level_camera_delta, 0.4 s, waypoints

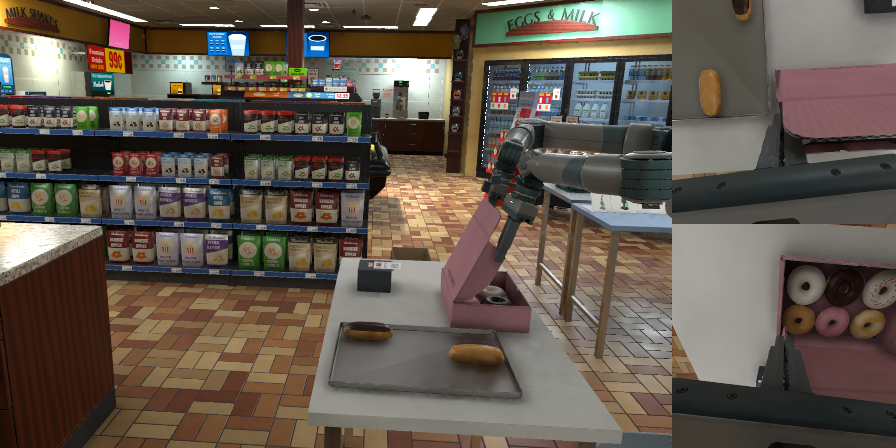R 469 419 1724, -28 96 2, -16 -3 -99, 3. L 446 420 1438, -29 96 3, 1 -3 100, 3. Base. Camera 630, 0 23 97, 100 -2 0

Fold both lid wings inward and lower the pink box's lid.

R546563497502500543502 L545561496504500543502 B500500500
